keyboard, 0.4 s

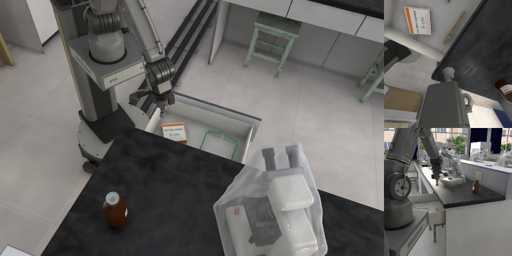R -25 817 695, 7 100 -5, 47 -8 -88, 40. Camera 1094, 7 78 62, 100 -9 0

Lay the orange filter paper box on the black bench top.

> d20 f17 w52 i1 q16 j3
